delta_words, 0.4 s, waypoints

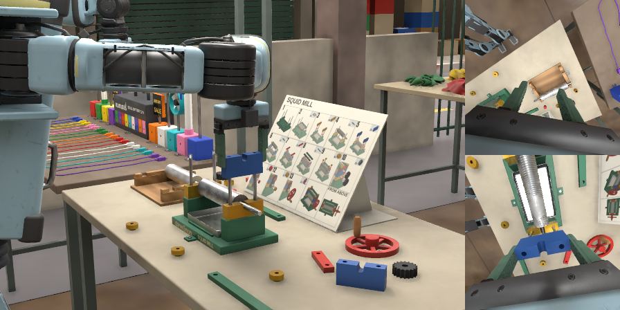R 14 345 1440, 0 100 0, 87 0 50, 92. L -314 225 1831, 0 100 0, 25 0 97, 58. Base. Camera 544, 0 23 97, 100 2 0

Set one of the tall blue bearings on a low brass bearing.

R down 10 near 1 tipaway 0 close 10 L right 0 B500500500
